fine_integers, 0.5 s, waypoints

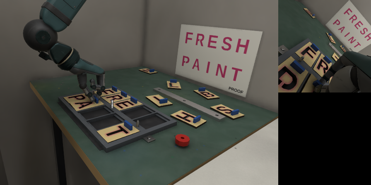R 251 -209 33, 5 -13 -99, 68 -73 13, 0, tips 16 38 124, 16 55 125, 7 45 62. Base. Camera -320 -415 285, 93 11 -36, 14 -99 5
25116,-20950,3313,27977,10976,0,0,1613,3798,12386,1620,5490,12516,652,4455,6244,0,0,0

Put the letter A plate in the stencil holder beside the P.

25315,-20922,3113,28096,10938,50,0,1600,3998,12286,1619,5192,12416,649,4456,6233,0,0,-8
